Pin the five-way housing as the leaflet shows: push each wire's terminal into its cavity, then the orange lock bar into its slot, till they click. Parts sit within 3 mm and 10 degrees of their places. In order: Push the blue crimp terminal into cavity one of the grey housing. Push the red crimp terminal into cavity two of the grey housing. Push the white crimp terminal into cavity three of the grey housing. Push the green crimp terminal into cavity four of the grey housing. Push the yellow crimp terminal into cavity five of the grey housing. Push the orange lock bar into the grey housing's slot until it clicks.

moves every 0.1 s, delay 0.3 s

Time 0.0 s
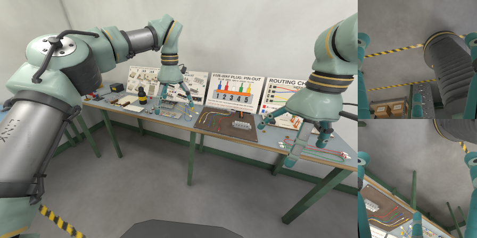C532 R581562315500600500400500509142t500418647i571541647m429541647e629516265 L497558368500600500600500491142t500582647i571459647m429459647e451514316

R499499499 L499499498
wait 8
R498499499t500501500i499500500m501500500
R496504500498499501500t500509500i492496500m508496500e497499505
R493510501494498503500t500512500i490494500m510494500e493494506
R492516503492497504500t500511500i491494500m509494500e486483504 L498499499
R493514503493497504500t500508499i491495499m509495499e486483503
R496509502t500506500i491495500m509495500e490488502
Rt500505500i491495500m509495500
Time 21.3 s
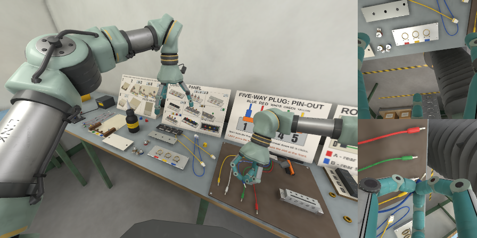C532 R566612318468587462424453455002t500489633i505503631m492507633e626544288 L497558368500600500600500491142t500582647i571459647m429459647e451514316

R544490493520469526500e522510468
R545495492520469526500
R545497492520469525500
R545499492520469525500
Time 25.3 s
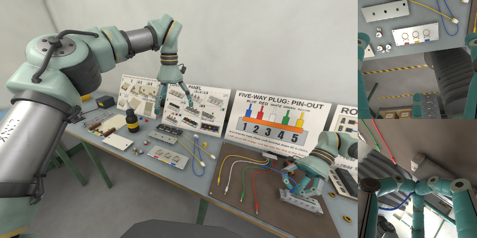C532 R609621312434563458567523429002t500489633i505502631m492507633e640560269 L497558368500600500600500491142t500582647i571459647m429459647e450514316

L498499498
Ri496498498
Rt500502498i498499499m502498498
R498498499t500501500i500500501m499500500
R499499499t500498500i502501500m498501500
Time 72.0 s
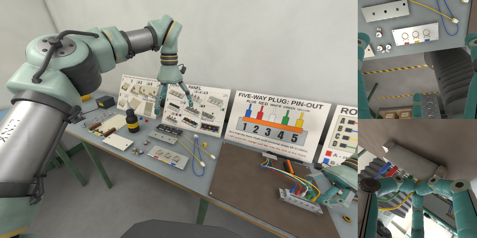C532 R624621305431567473556525421002t500489633i505503631m491506633e646560255 L497558368500600500600500491142t500582647i571459647m429459647e450514317

hold
hold
hold
Rt500503498i499500500m502496498
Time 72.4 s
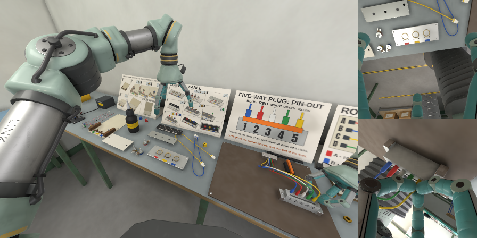C532 R623620304431568473556525421003t500489633i506504632m492506633e646560254 L497558368500600500600500491142t500582647i571459647m429459647e450514316

R499498499t500499500m500499500
Rt500498500i501501500m499501500
R500498499500500499500t500497500i502501500m497502500
R501496499500500498500t500496500i504502500m496502500
R503494500501500496500t500493500i508505500m493503500
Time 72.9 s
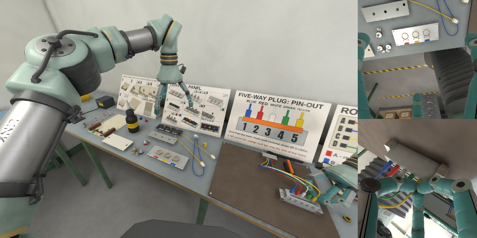C532 R623620305431568474556526421004t500489633i506504632m491507634e646560254 L497558368500600500600500491142t500582647i571459647m429459647e450514316

R506491502503500493500t500485501i515508500m487506499
R508487503504499490500t500482502i520511505m481510504
R506484502506494490500t500482508i524513514m478512513
R503479501508488492500t500476512i521512512m479511512
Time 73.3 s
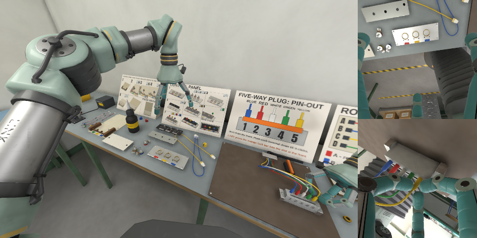C532 R624619305433569474556525421016t500483633i512507632m486509633e646559254 L497558368500600500600500491142t500582647i571459647m429459647e450514316

R500473502512479493500t500478510i520511508m481510508
R500467507515472492500
R504463518517467491500t500494501i507504501
R508464530517465491500
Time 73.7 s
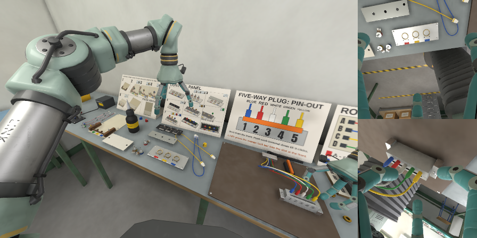C532 R627614306442577475564524427073t500456644i538522645m461523645e647557252 L497558368500600500600500491142t500582647i571459647m429459647e450514316

R512471542517464491500t500499500
R514482549517463491500t500499500
R516493552518463491500
R516502552518463490500
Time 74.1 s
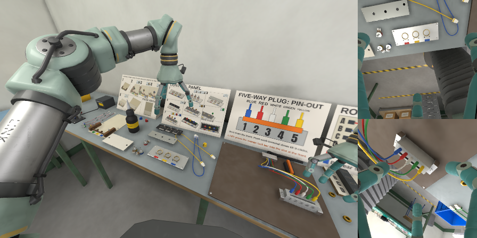C532 R629604312459587472587528459093t500446647i548527647m452527647e645550257 L497558368500600500600500491142t500582647i571459647m429459647e450514317

R515515548518464490500
R513525542518464490500
R509533530518464491500
R505535518518464491500
